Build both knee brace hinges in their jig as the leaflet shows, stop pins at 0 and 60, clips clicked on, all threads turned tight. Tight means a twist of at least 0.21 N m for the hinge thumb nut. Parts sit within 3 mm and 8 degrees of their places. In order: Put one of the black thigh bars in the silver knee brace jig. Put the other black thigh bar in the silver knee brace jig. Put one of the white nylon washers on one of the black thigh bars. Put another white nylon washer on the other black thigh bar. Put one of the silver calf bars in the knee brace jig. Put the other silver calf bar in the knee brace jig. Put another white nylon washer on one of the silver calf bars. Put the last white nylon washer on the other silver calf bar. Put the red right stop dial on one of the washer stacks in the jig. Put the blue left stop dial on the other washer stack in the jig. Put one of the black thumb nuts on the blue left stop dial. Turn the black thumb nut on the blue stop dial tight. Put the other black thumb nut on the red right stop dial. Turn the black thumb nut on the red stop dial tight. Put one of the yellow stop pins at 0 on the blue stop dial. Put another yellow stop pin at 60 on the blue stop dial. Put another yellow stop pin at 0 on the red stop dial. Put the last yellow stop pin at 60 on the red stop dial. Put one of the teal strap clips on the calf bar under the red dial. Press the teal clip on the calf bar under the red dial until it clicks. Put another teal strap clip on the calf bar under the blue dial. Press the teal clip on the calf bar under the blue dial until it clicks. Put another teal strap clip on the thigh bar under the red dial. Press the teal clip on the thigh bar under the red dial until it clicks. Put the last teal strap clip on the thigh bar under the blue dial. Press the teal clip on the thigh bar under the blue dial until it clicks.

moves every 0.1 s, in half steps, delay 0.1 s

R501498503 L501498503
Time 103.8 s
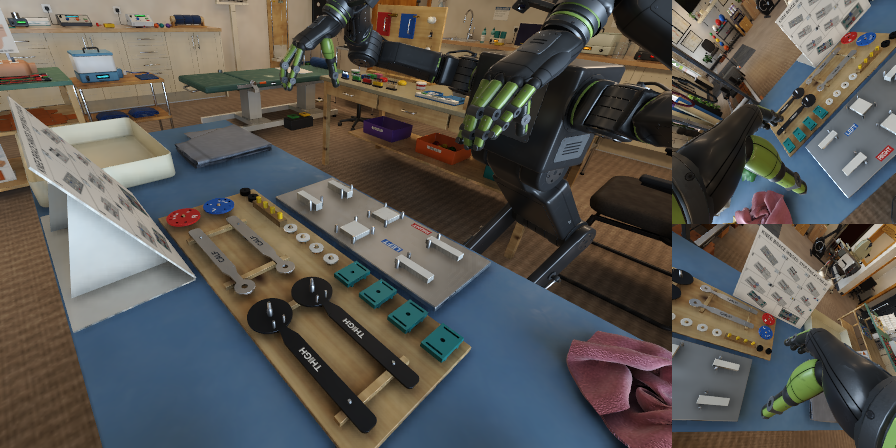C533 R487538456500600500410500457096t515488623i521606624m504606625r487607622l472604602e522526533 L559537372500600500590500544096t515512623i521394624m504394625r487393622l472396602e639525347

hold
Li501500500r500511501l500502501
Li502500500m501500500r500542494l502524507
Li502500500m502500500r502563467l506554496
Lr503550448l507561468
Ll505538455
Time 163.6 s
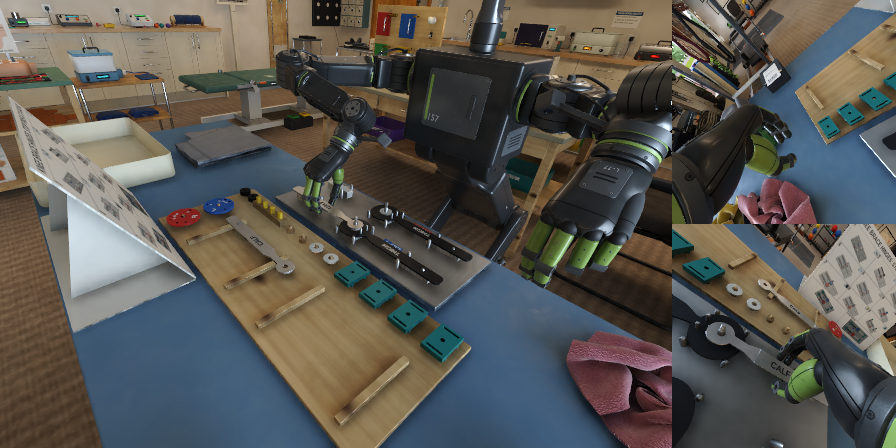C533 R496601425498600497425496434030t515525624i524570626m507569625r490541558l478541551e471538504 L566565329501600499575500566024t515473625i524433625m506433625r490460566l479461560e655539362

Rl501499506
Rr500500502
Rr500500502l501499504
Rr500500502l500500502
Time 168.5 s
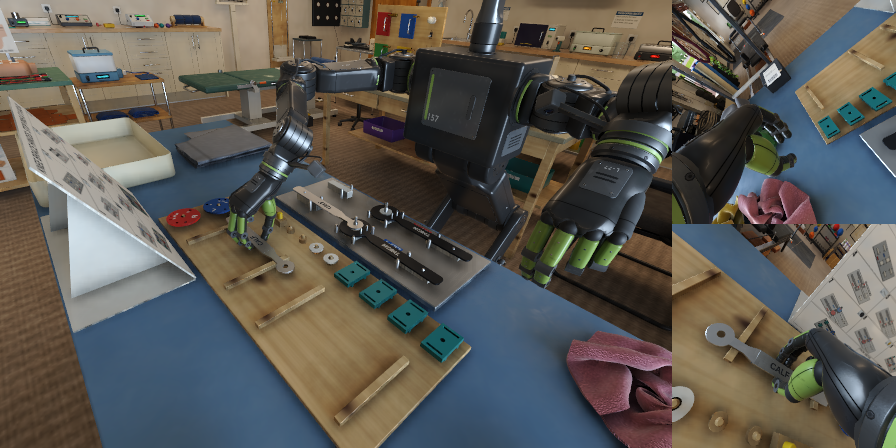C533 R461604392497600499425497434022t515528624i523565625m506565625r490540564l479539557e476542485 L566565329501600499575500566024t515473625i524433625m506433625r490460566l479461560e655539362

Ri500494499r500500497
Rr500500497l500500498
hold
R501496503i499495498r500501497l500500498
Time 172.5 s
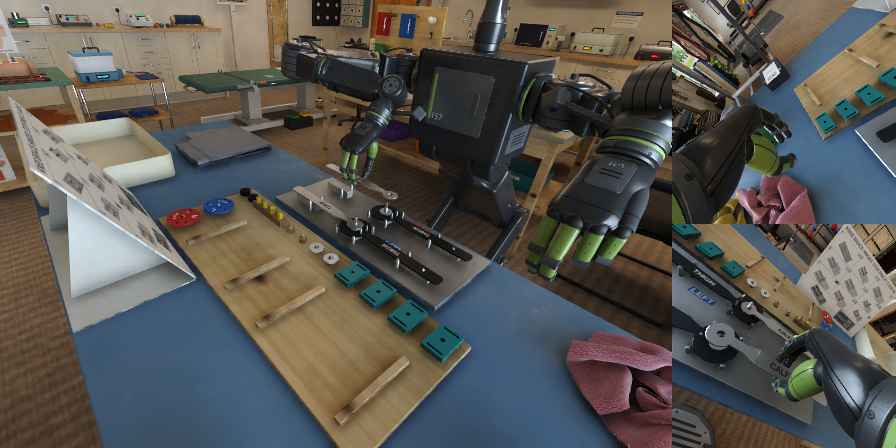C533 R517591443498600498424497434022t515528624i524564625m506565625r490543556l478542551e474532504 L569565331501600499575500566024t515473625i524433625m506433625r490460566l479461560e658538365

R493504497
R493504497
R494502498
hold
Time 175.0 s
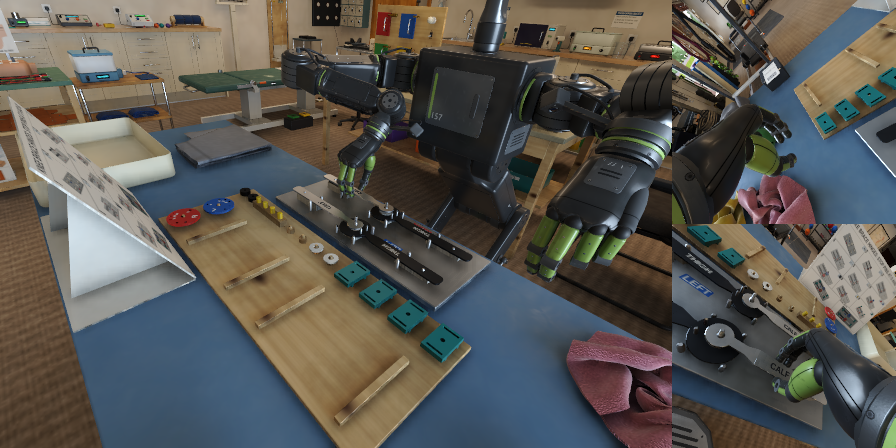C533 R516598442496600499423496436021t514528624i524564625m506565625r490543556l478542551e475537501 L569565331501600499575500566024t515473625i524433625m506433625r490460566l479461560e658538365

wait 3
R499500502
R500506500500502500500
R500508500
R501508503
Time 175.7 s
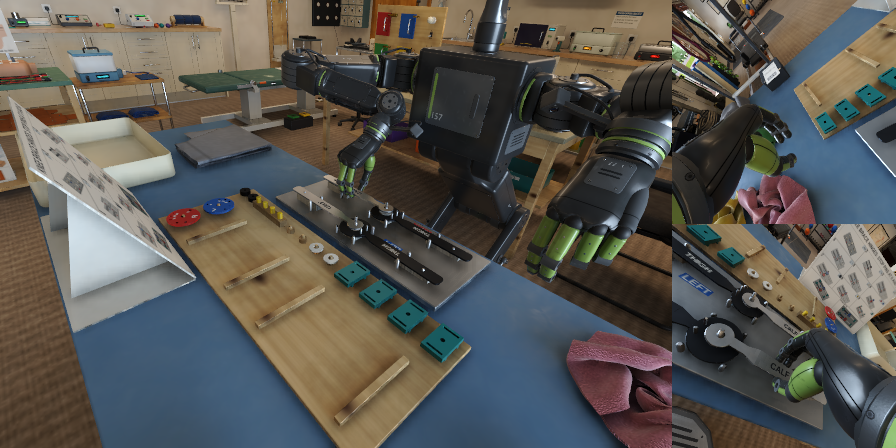C533 R516599442496600499423497437022t514528624i524564625m506565625r490543556l478542551e475538500 L569565331501600499575500566024t515473625i524433625m506433625r490460566l479461560e658538365

R501506503
hold
R499498502t502509498
hold
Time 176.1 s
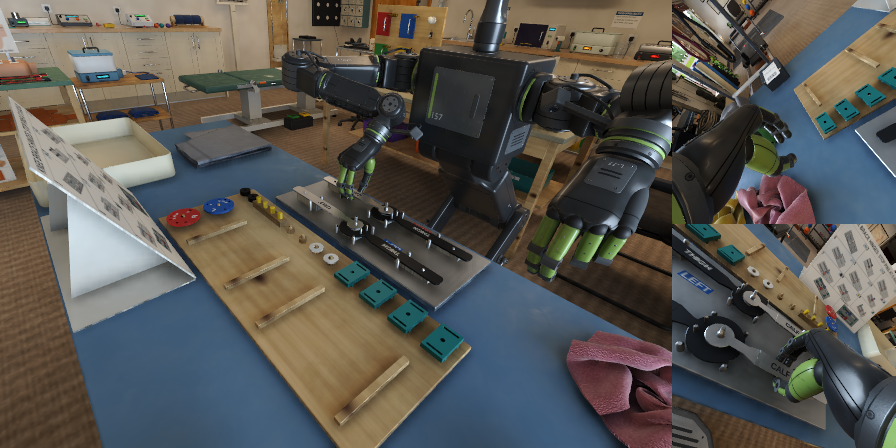C533 R516600442496600499422496437021t514528624i524564625m506565625r490543556l478542551e475539500 L569565331501600499575500566024t515473625i524433625m506433625r490460566l479461560e658538365

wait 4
Rt501506498i499497499m500498499
Rt500501500i500499500m500499500
Rt500498500i500502500m500502500
Rt500497500i500504500m500504500
Ri500503500m500503500
hold
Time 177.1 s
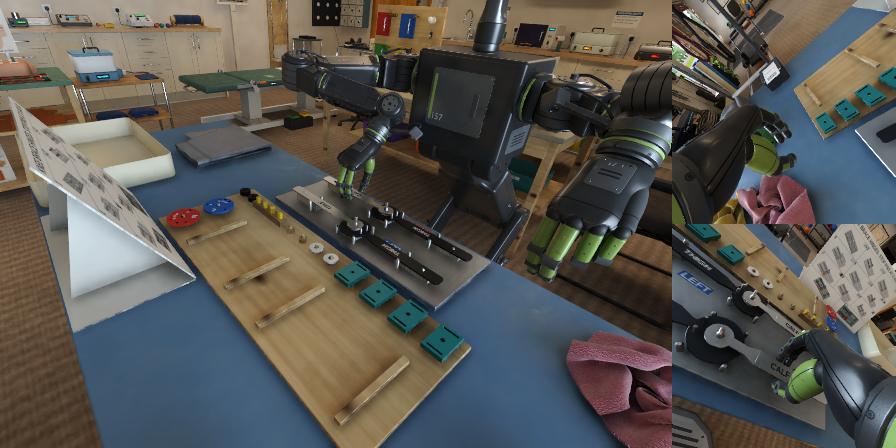C533 R515600442496600499422497437029t514524624i524568625m506568625r490543556l478542551e475539500 L569565331501600499575500566024t515473625i524433625m506433625r490460566l479461560e658538365

Ri500502500m500501500r500499502l500499501
Rr500498506l501498505
Rt501500501m500501500r500499504l500499504
Rr500497504l500499503
Rr500498504l500500502
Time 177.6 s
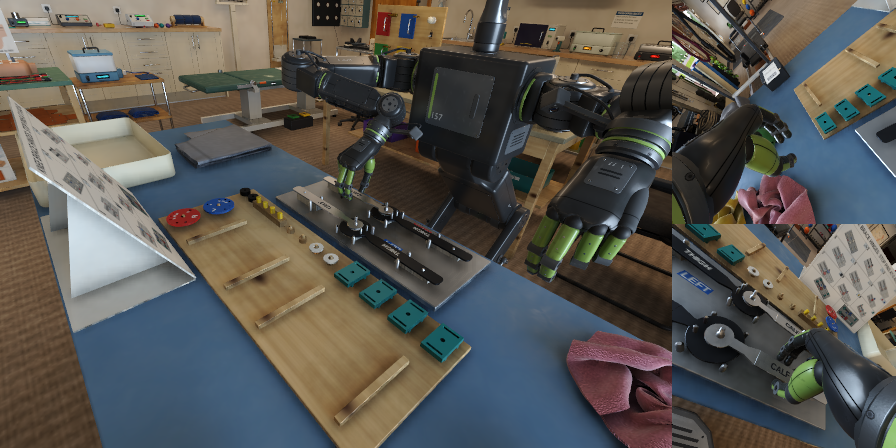C533 R515600442496600499422497437030t515524624i524569625m506569625r490541561l478540555e475539500 L569565331501600499575500566024t515473625i524433625m506433625r490460566l479461560e658538365

R500494504t500496500i500504500m500504500
R500480504l501500502
R497468497r500501502
R492458482501498498500l500500502
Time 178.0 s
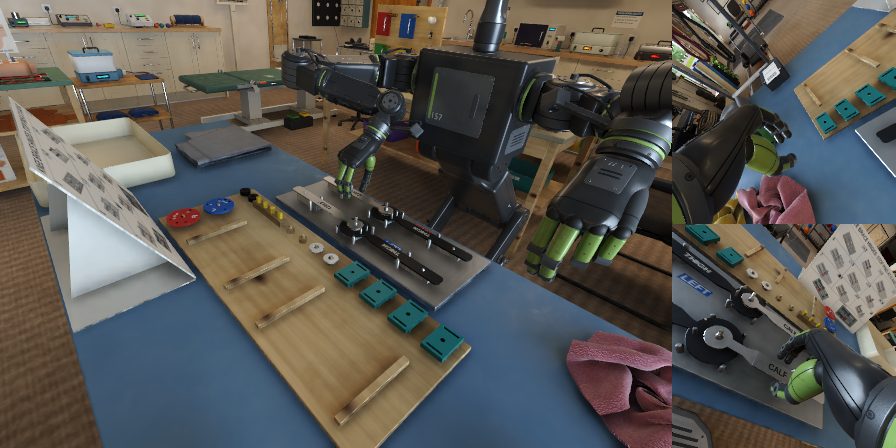C533 R515597442496600499422496437037t515520624i524573625m506573625r490540565l479540558e475536501 L569565331501600499575500566024t515473625i524433625m506433625r490460566l479461560e658538365

R483458461t500498500i500502500m500502500
R474468436
R468480418498498499500i500501500
R465490415l501499501
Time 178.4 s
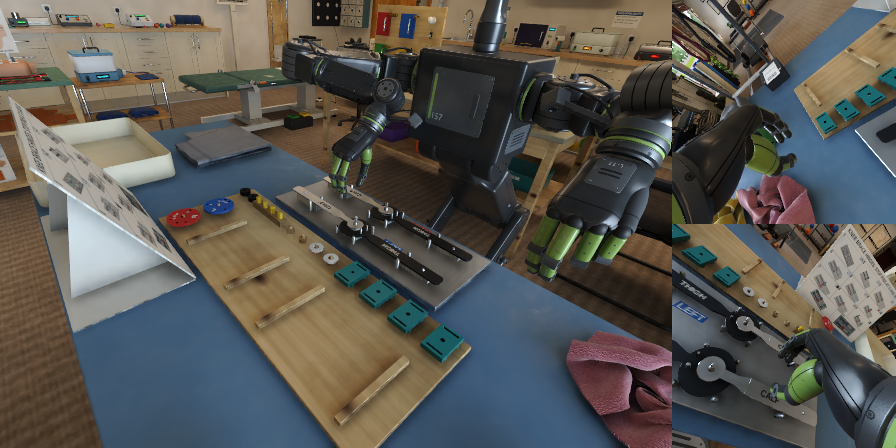C533 R510590429497600500423497436041t514519624i524575625m506575625r490540566l478540559e476532497 L569565331501600499575500566024t515473625i524433625m506433625r490460566l479461560e658538365

R463494414
R464496412498498499500
R466498413
R465502415
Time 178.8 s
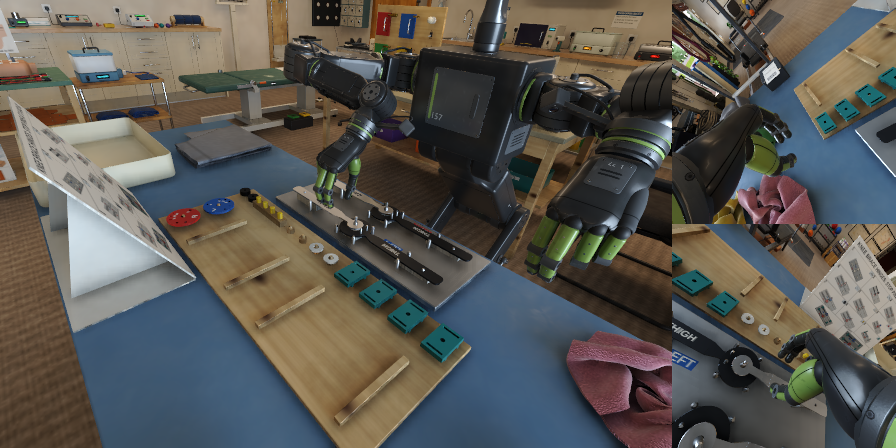C533 R502590409497600500424498435041t514519624i524575625m506575625r490540566l479539560e479532489 L569565331501600499575500566024t515473625i524433625m506433625r490460566l479461560e658538365

R465506415
R466512419496498499500
R471520432
R481532456497498501500
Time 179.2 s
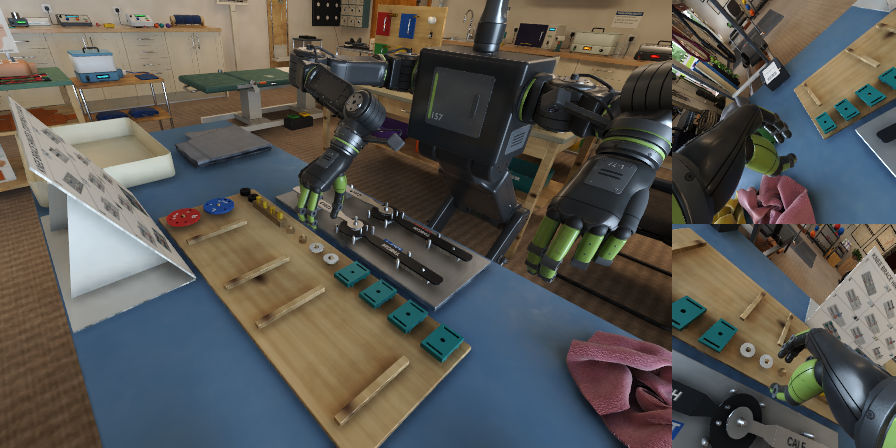C533 R494592392499600499425498434041t514519624i524575625m506575625r490540566l479539560e483535479 L569565331501600499575500566024t515473625i524433625m506433625r490460566l479461560e658538365

R490536477
R496526494
R499514502
hold
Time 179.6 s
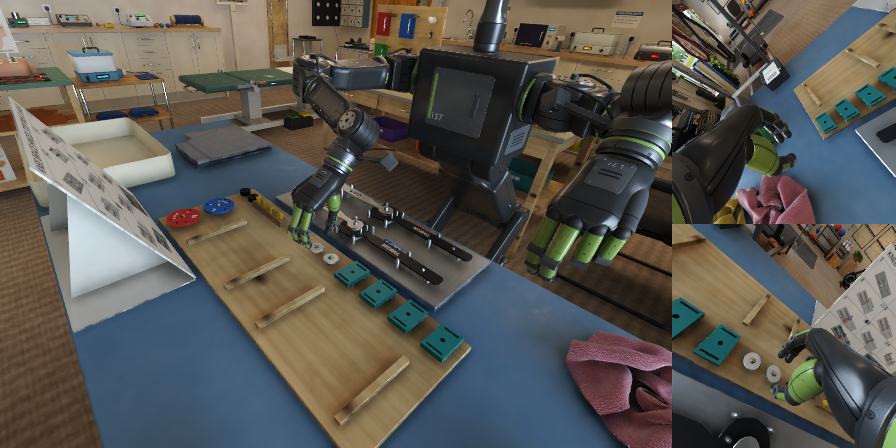C533 R493598388498600499425497434041t514519624i524575625m506575625r490540566l479539560e485538477 L569565331501600499575500566024t515473625i524433625m506433625r490460566l479461560e658538365

hold
R501498503
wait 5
R499506502
R499514502
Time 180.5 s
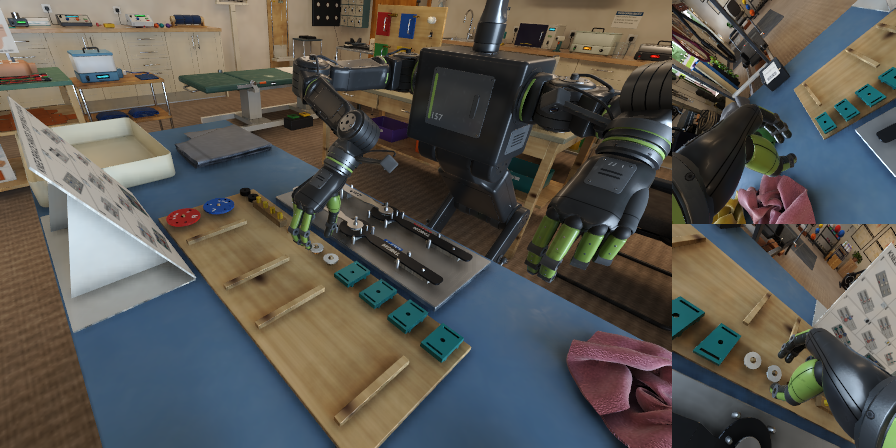C533 R493599388498600498425497434041t514519624i524575625m506575625r490540566l479539560e485539477 L569565331501600499575500566024t515473625i524433625m506433625r490460566l479461560e658538365

R500518504
R500518504
R499514502
R499508502
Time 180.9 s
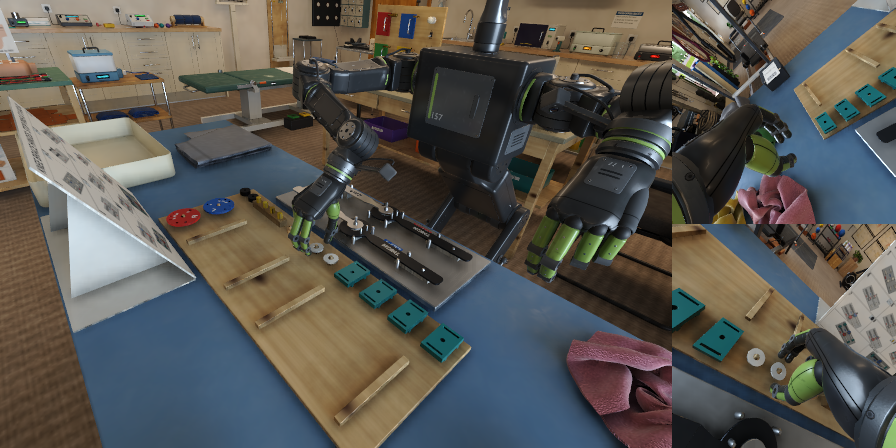C533 R493603388498600499425497434041t514519624i524575625m506575625r490540566l479539560e485541476 L569565331501600499575500566024t515473625i524433625m506433625r490460566l479461560e658538365

R501504503
hold
hold
Rt501506500i500494500m500494500
Rt501512500i500488500m500488500
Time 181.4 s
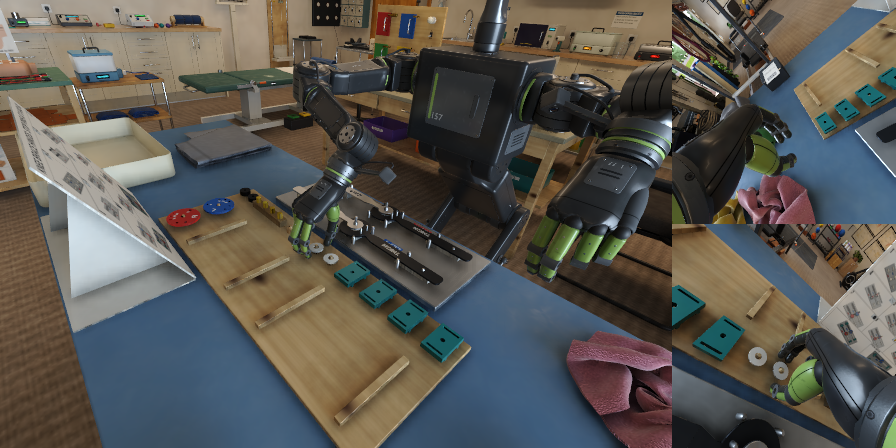C533 R493604388498600498425497434041t515519624i524575625m506575625r490540566l479539560e485542476 L569565331501600499575500566024t515473625i524433625m506433625r490460566l479461560e658538365

Rt500503500i500497500m500497500
Rt500506499i500498499m500498499r500500499l500500499
Rt500506498i499498499m500498498r500500497l500500497
Rt500507498m500496499l501500497
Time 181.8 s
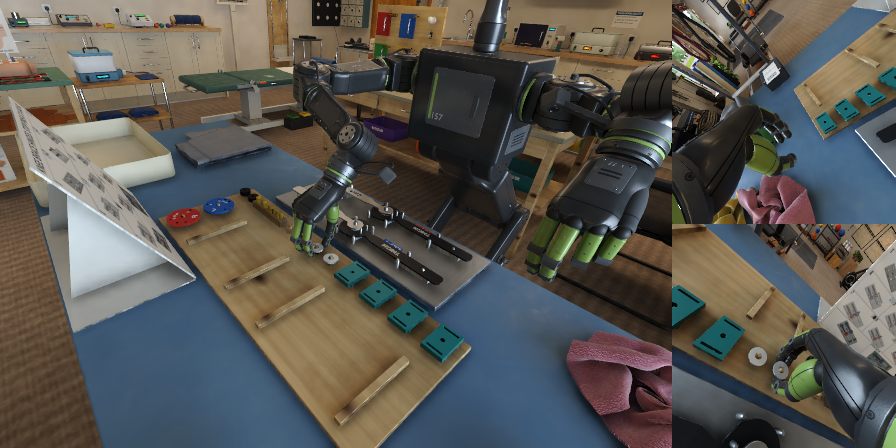C533 R493604388498600498425497434026t515527624i524568625m506568625r490540565l479539559e485542476 L569565331501600499575500566024t515473625i524433625m506433625r490460566l479461560e658538365

Rt500505499r500500497
Ri500497500r500500497l501501497
hold
Rr500501497
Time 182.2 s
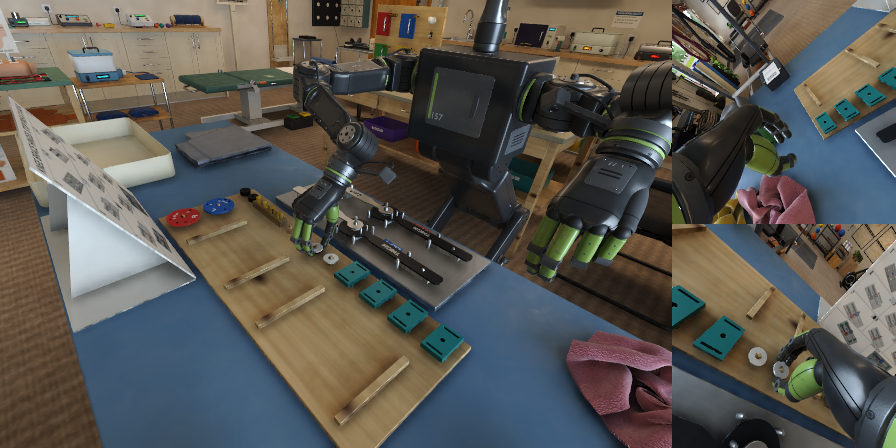C533 R493604388498600498425497434023t515528624i523567625m506567625r490540561l479539555e485542476 L569565331501600499575500566024t515473625i524433625m506433625r490460566l479461560e658538365

Rl500501498
R499496502
R499488502
R501476503r499501499
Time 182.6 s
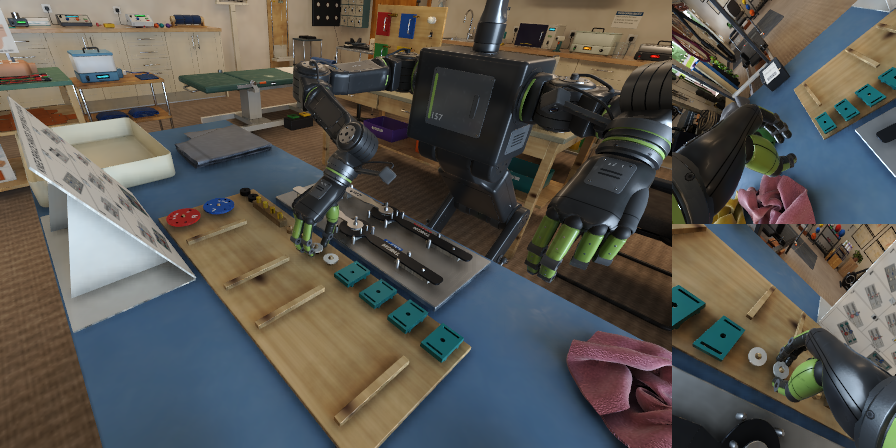C533 R493604388498600499425497434023t515528624i524566625m507567625r491541559l479541553e485541476 L569565331501600499575500566024t515473625i524433625m506433625r490460566l479461560e658538365

R504460506
R512446513
R535446531
R558456549
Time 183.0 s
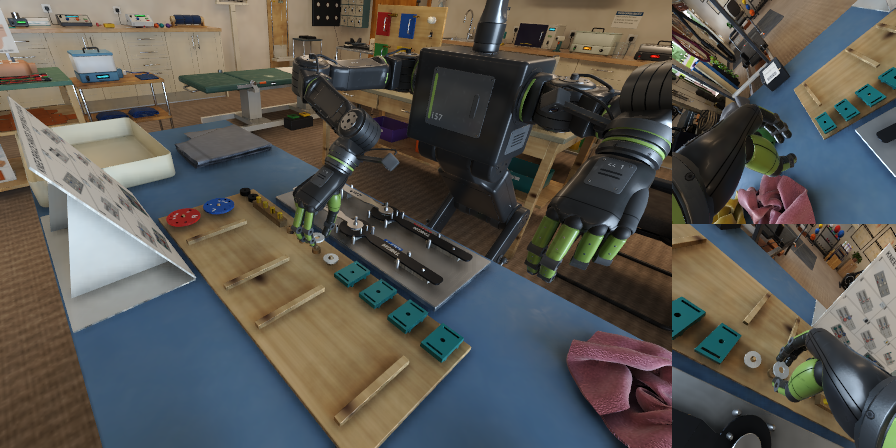C533 R495595390498600498425497434023t515528624i524566625m507567625r490541558l479541553e484535478 L569565331501600499575500566024t515473625i524433625m506433625r490460566l479461560e658538365

R567474559
R567492559
R558502549
R545506538
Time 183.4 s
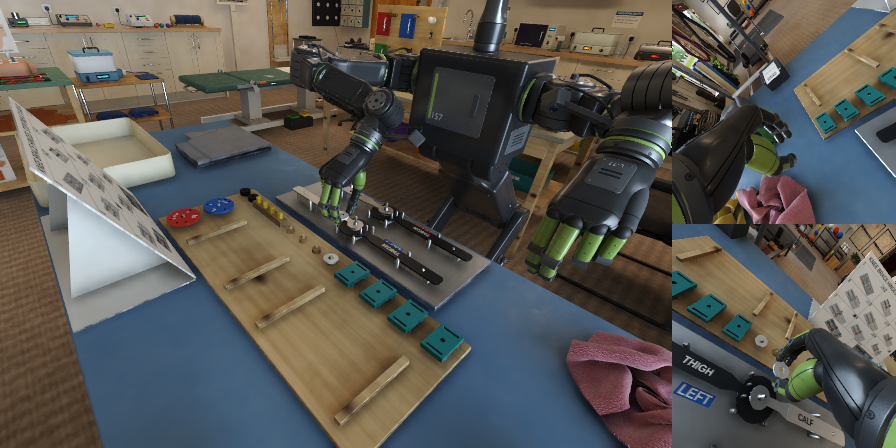C533 R509591401498600498425497434023t515528624i524566625m507567625r490541558l479541553e483533480 L569565331501600499575500566024t515473625i524433625m506433625r490460566l479461560e658538365

R525510523
R509512510
hold
hold
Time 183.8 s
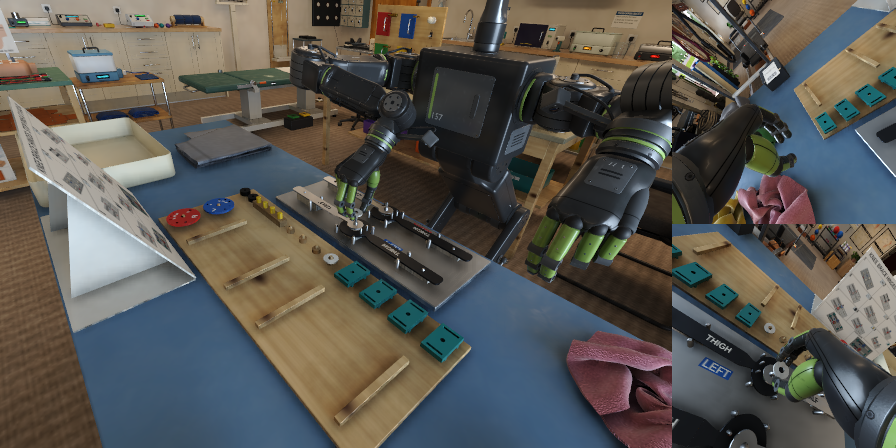C533 R514593405498600498425497434023t515528624i524566625m507567625r490541558l479541553e483534480 L569565331501600499575500566024t515473625i524433625m506433625r490460566l479461560e658538365

R501498503
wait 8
R501500503
R501506503
R503508503
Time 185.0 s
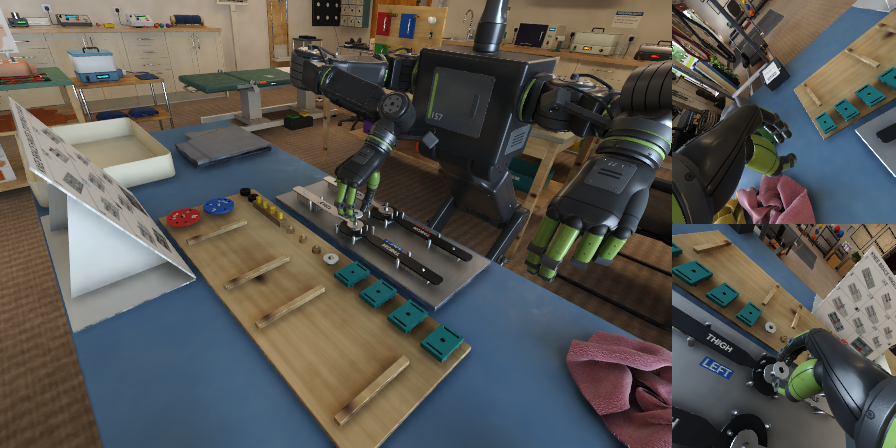C533 R514593405498600498425497434023t515528624i524566625m507567625r490541558l479541553e483534479 L569565331501600499575500566024t515473625i524433625m506433625r490460566l479461560e658538365

R501508503
R501508503
R501508503
R501506503
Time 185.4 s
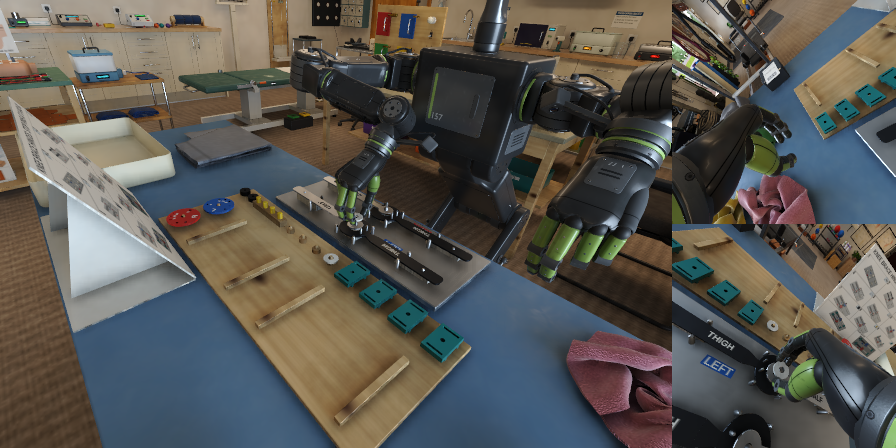C533 R514595405498600498425497434023t515528624i524566625m507567625r490541558l479541553e483535479 L569565331501600499575500566024t515473625i524433625m506433625r490460566l479461560e658538365

R499506502
R499506502
R499506502
R500504504
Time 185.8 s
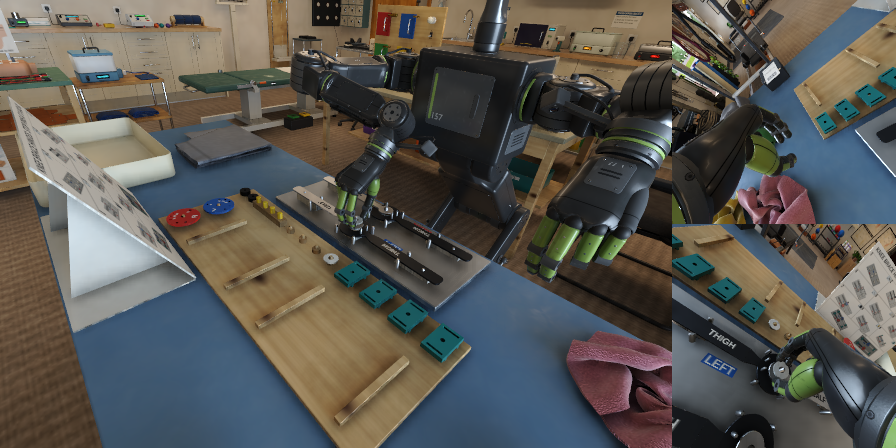C533 R514597405498600498425497434023t515528624i524566625m507567625r490541558l479541553e483536479 L569565331501600499575500566024t515473625i524433625m506433625r490460566l479461560e658538365

R500502504
hold
hold
Rt501502500i500499500m500499500
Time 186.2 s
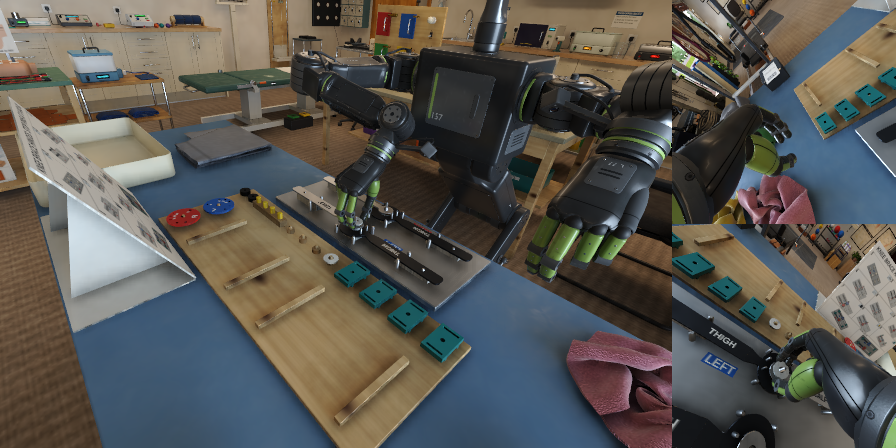C533 R514598405498600498425497434023t515528624i524566625m507567625r490541558l479541553e483537479 L569565331501600499575500566024t515473625i524433625m506433625r490460566l479461560e658538365

Rt500501500i500501500m500500501
Rt500498500i500502500m500502500
Rt500496500i500504500m500505500
hold
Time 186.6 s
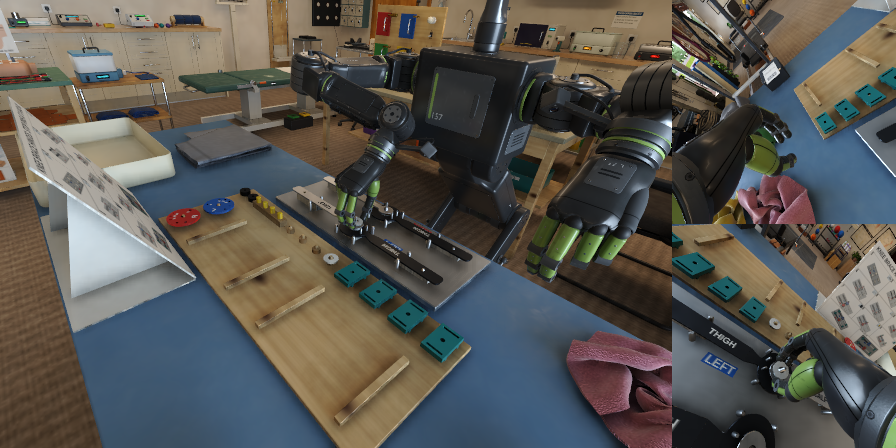C533 R514598405498600498425497434026t515526624i524568625m507567625r490541558l479541553e483537479 L569565331501600499575500566024t515473625i524433625m506433625r490460566l479461560e658538365

hold
Ri500502500r500500502l500500502
Rt500499500r500499504l500500503
Rr500499504
